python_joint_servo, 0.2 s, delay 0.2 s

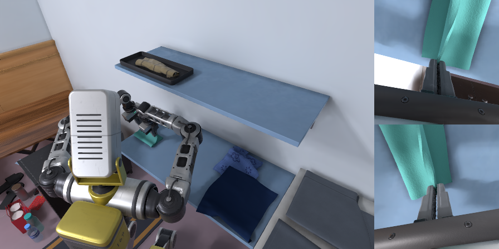R joints 102 5 -95 73 -92 85 7, 525 28 64, 27 -3 -96, 84 -47 25, 5. L joints 94 29 -84 68 94 -83 -81, 589 139 64, 17 -22 -96, -84 48 -26, 2. Torso joints 188. Base. Camera -331 -388 873, 75 20 -63, 24 -97 -3
right.servo_j([1.784, 0.079, -1.665, 1.276, -1.612, 1.483, 0.123])
right.gripper.move(0.005)
left.servo_j([1.640, 0.502, -1.469, 1.179, 1.641, -1.447, -1.420])
left.gripper.move(0.002)
torso.move(0.188)
base.move(0.000, 0.000, 0.000)

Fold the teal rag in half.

right.servo_j([1.754, 0.082, -1.699, 1.253, -1.660, 1.441, 0.104])
right.gripper.move(0.007)
left.servo_j([1.600, 0.469, -1.468, 1.124, 1.612, -1.382, -1.451])
left.gripper.move(0.000)
